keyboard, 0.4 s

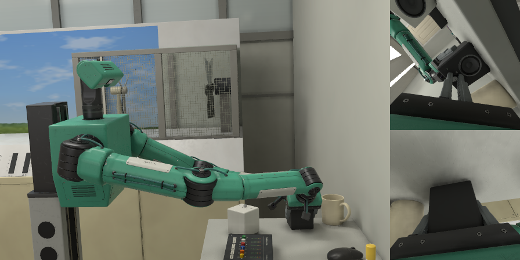R 352 542 1560, 0 76 65, -100 0 1, 80. L 352 515 1619, -1 0 -100, 77 64 -1, 11. Camera 586, -1 14 99, 100 5 0

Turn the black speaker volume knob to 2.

R> x10 L> w1 z15
